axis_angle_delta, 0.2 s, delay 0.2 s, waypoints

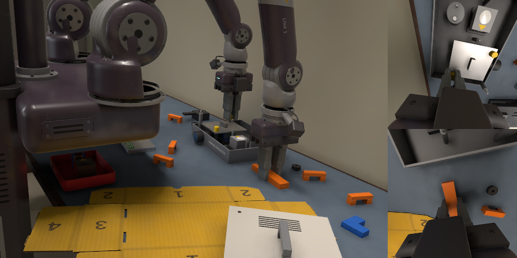R 386 -211 13, 1 0 -100, 99 -10 1, 23. L 463 57 64, 0 0 -100, -100 10 0, 12. Base. Camera -164 -791 360, 49 82 -31, 87 -50 6

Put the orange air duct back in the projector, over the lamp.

right position: 0.0 0.0 0.0; rotation: 0.09 0.98 0.19 0.5; gripper: 0.0
left position: 0.0 0.0 -0.8; rotation: 0.57 -0.82 -0.03 0.4; gripper: 0.0
base: 0.1 0.0 0.0
